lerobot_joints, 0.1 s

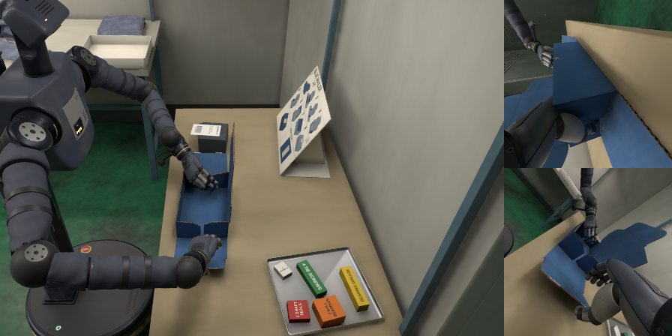R joints 53 68 -69 81 138 -60 -107, 514 -326 845, 26 28 -92, -1 96 29, 54, tips 15 12 124, 21 81 125, 4 81 125, -13 82 121, -28 83 109. L joints 38 40 -72 115 8 -37 -19, 514 38 811, 80 1 -60, -2 100 0, 7, tips 22 -42 123, 21 -55 121, 4 -74 125, -12 -87 122, -28 -89 109. Torso joints 662. Base. Camera 574 -1066 1780, 6 78 -63, 100 -4 4
{"right_j1.pos": 53.2, "right_j2.pos": 68.4, "right_j3.pos": -69.3, "right_j4.pos": 81.4, "right_j5.pos": 138.2, "right_j6.pos": -60.1, "right_j7.pos": -106.7, "right_grip.pos": 56, "right_thumb_x.pos": 15.2, "right_thumb_y.pos": 12.4, "right_thumb_z.pos": 124.3, "right_index_x.pos": 20.6, "right_index_y.pos": 80.8, "right_index_z.pos": 125.1, "right_middle_x.pos": 4.0, "right_middle_y.pos": 81.2, "right_middle_z.pos": 125.4, "right_ring_x.pos": -12.6, "right_ring_y.pos": 82.3, "right_ring_z.pos": 121.5, "right_little_x.pos": -27.6, "right_little_y.pos": 83.5, "right_little_z.pos": 109.2, "left_j1.pos": 38.3, "left_j2.pos": 40.1, "left_j3.pos": -72.4, "left_j4.pos": 114.5, "left_j5.pos": 7.8, "left_j6.pos": -37.0, "left_j7.pos": -18.6, "left_grip.pos": 8, "left_thumb_x.pos": 21.9, "left_thumb_y.pos": -42.4, "left_thumb_z.pos": 122.8, "left_index_x.pos": 20.8, "left_index_y.pos": -55.3, "left_index_z.pos": 121.0, "left_middle_x.pos": 4.1, "left_middle_y.pos": -73.9, "left_middle_z.pos": 125.4, "left_ring_x.pos": -12.4, "left_ring_y.pos": -87.3, "left_ring_z.pos": 121.8, "left_little_x.pos": -27.6, "left_little_y.pos": -89.1, "left_little_z.pos": 109.3, "t1.pos": 662.1, "forward.pos": 0.0, "left.pos": 0.0, "turn_left.pos": 0.0}

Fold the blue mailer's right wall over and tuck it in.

{"right_j1.pos": 53.4, "right_j2.pos": 68.3, "right_j3.pos": -69.4, "right_j4.pos": 81.4, "right_j5.pos": 137.9, "right_j6.pos": -60.1, "right_j7.pos": -106.4, "right_grip.pos": 56, "right_thumb_x.pos": 15.8, "right_thumb_y.pos": 12.8, "right_thumb_z.pos": 124.2, "right_index_x.pos": 20.7, "right_index_y.pos": 80.1, "right_index_z.pos": 125.1, "right_middle_x.pos": 3.9, "right_middle_y.pos": 81.0, "right_middle_z.pos": 125.3, "right_ring_x.pos": -12.7, "right_ring_y.pos": 82.1, "right_ring_z.pos": 121.5, "right_little_x.pos": -27.6, "right_little_y.pos": 83.5, "right_little_z.pos": 109.1, "left_j1.pos": 36.5, "left_j2.pos": 39.8, "left_j3.pos": -72.0, "left_j4.pos": 113.7, "left_j5.pos": 4.9, "left_j6.pos": -36.1, "left_j7.pos": -18.2, "left_grip.pos": 0, "left_thumb_x.pos": 24.4, "left_thumb_y.pos": -59.5, "left_thumb_z.pos": 115.3, "left_index_x.pos": 20.1, "left_index_y.pos": -42.6, "left_index_z.pos": 114.5, "left_middle_x.pos": 4.1, "left_middle_y.pos": -73.8, "left_middle_z.pos": 125.5, "left_ring_x.pos": -12.4, "left_ring_y.pos": -87.8, "left_ring_z.pos": 121.7, "left_little_x.pos": -27.3, "left_little_y.pos": -88.9, "left_little_z.pos": 109.3, "t1.pos": 661.7, "forward.pos": -0.1, "left.pos": 0.0, "turn_left.pos": 0.0}
